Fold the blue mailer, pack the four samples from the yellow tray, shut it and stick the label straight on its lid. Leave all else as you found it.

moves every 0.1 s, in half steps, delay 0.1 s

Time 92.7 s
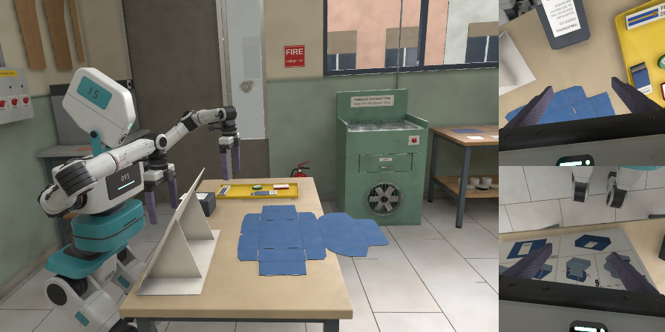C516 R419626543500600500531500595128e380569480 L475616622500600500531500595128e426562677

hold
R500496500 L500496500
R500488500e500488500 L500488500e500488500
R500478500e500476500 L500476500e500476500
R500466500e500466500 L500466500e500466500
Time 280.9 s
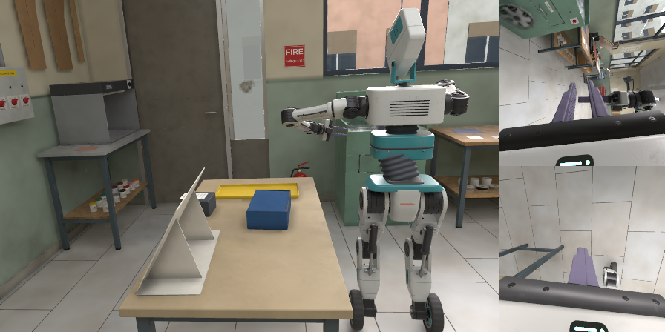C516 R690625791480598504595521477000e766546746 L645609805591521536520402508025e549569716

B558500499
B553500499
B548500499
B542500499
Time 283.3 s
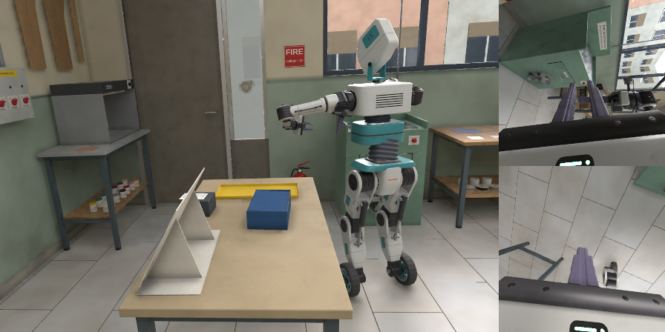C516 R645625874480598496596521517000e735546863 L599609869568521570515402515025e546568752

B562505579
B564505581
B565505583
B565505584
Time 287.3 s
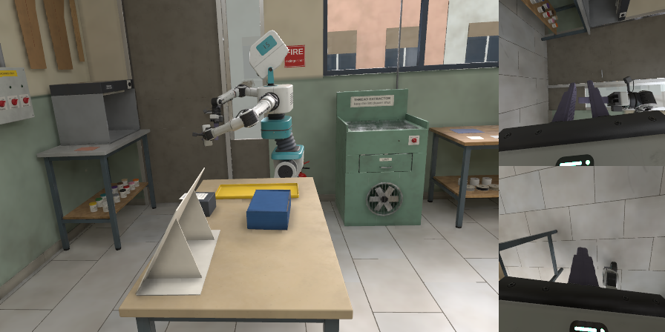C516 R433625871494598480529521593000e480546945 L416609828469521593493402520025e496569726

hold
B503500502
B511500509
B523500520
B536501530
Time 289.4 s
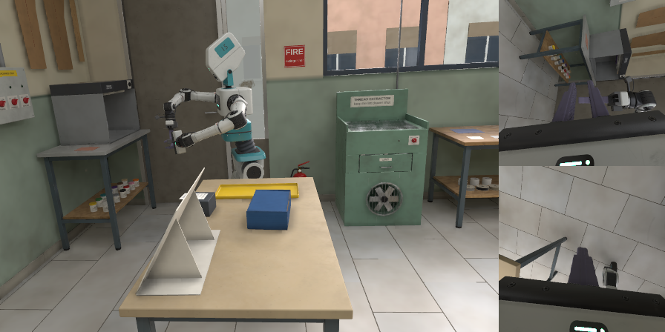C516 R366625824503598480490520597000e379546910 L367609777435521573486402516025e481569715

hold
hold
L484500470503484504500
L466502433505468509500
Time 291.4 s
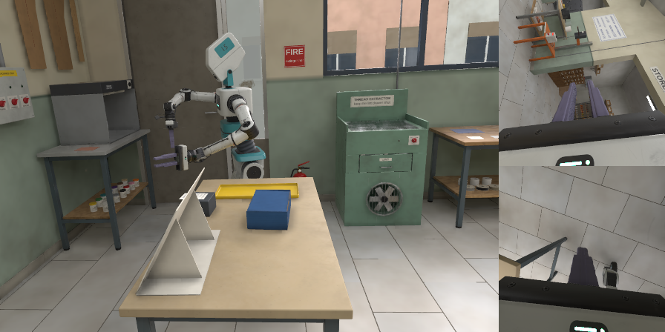C516 R366625824503598480490521597000e379546910 L379610671430495429503400504025e495584721

L605500430502450500500
L608500441502452500500e513508508
L609502447502452500500e513514510
L611504451502452500500e509514507
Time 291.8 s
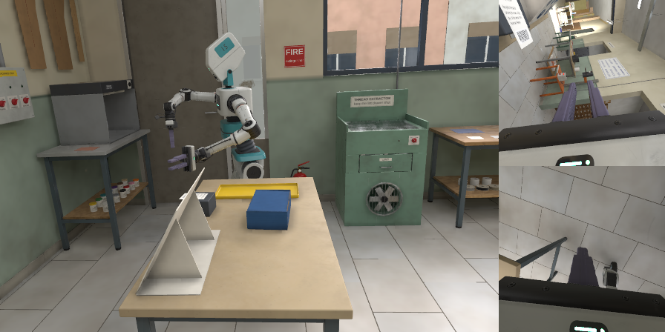C516 R366625824503598480490521597000e379546910 L402611656460497409501400503025e498583722

L596502457500458500500
L577500467500466500500
L547498480500480502500
L519500492500492502500
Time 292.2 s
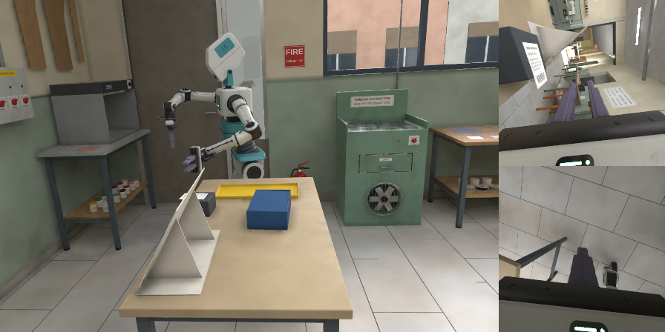C516 R366625824503598480490521597000e379546910 L421611648486498401500400502025e500585723

hold
hold
hold
hold
L500498500
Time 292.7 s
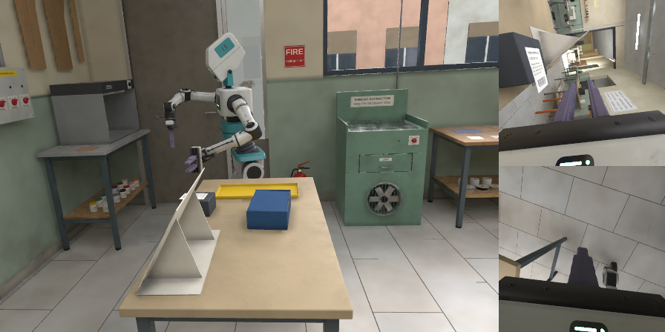C516 R366625824502598480490521597000e379546910 L422611648487498401501400502025e500586723

hold
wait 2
L498524502504500499500
L496550503510502499500
L493576505514504498500
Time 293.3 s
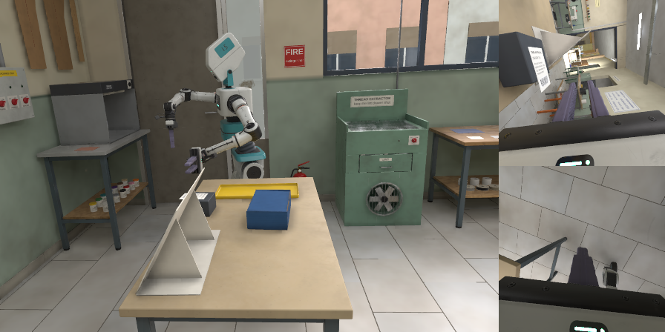C516 R366625824502598480490521597000e379546910 L422613648488499401500400501025e500587723

L494590503514504498500
L492590497514504498500
L491580489514504498500
L491552471
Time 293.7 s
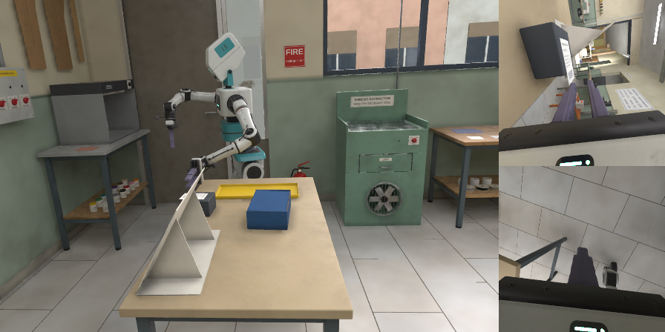C516 R366625824502598480490521597000e379546910 L420633648485511402498401489025e498594727

L491528455
L490514448502500500500
L490508450
L493504457
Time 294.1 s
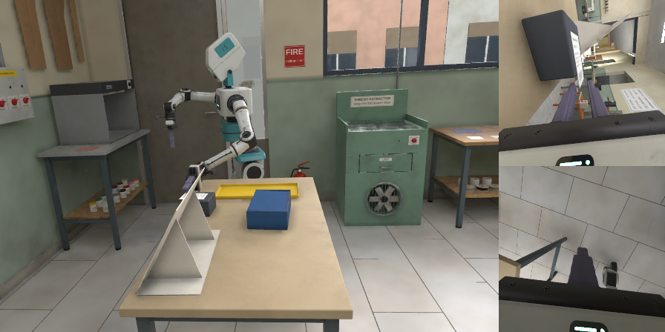C516 R366625824502598480490521597000e379546910 L418639638485513402498401487025e493598728

L496504467
L498502482
hold
hold
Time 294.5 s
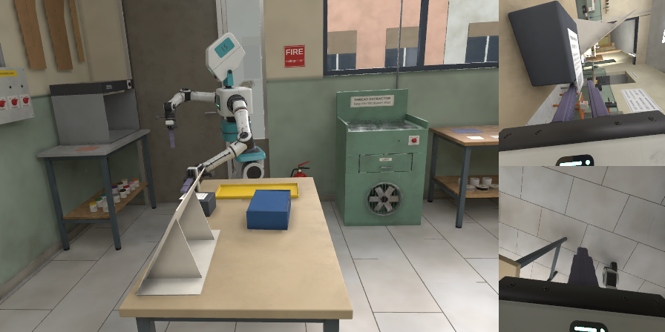C516 R366625824502598480490521597000e379546910 L417640632484514402498401487025e489599728

L500500502500502500493
hold
L500500500
L500500498500500500493
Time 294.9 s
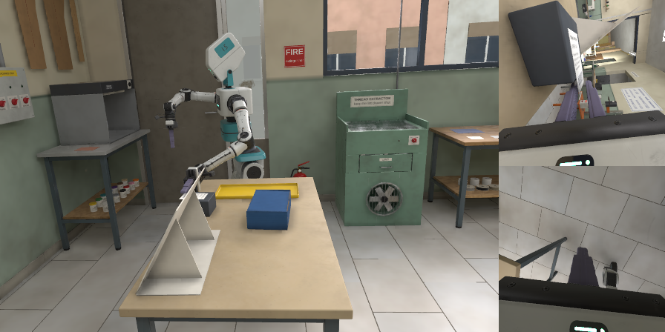C516 R366625824502598480490521597000e379546910 L417640632484514402498401487018e490599728

hold
L500500500500498500496
hold
L500500502500500500497
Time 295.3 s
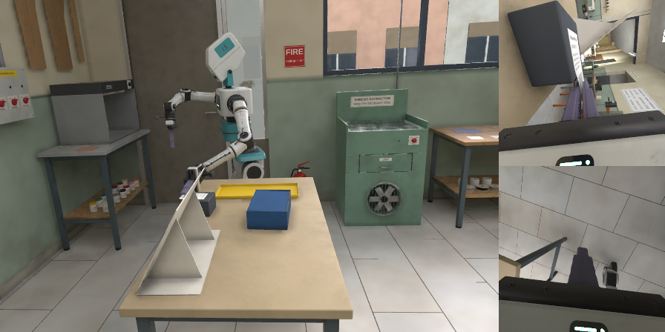C516 R366625824502598480490521597000e379546910 L417640632484514402498401487005e489599728

hold
L500500500
hold
L500496500499500510500
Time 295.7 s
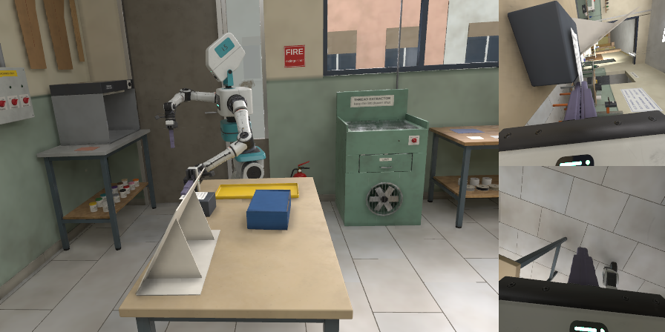C516 R366625824502598480490521597000e379546910 L417640632484513402498401487000e489599728

L500490500498500520500
L502482500495498528500
L504476499492498535500
L506470499491498537500
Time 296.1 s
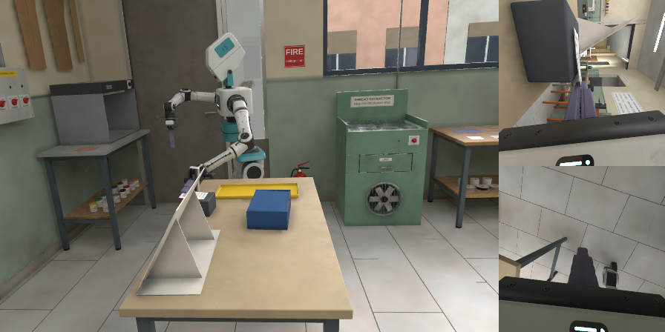C516 R366625824502598480490521597000e379546910 L417637632483508402514402490000e490600729

L508464499494498535500
L508460499496498530500
L508456499499498524500
L508450499503498523500
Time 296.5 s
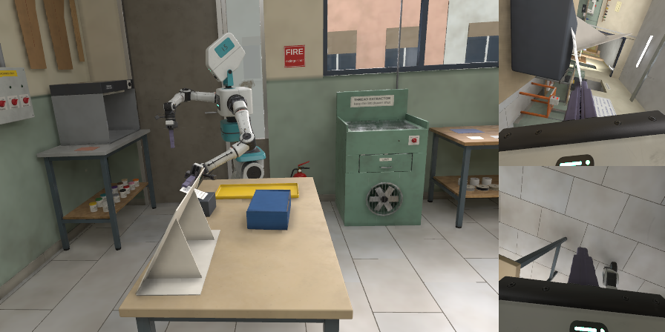C516 R366625824503598480490521597000e379546910 L419630632483500401536407493000e492601729

L506448499503500525500
L502452498503500525500
L500462500504500521500
L500478500501500512500
